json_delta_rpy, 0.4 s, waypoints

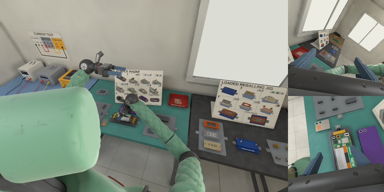R 661 240 89, -2 50 -86, 100 3 0, 80. L 688 189 465, 21 -97 -12, -91 -24 33, 110. Base. Camera 50 -183 916, 70 26 -67, 32 -95 -4

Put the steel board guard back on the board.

{"right": {"position": {"x": -47.7, "y": 130.8, "z": -39.6}, "rotation": {"roll": 2.3, "pitch": -0.1, "yaw": 0.1}}, "left": {"position": {"x": -0.1, "y": -0.1, "z": 0.2}}, "base": {"forward": 0.0, "left": -0.2, "turn_left": 0.0}}
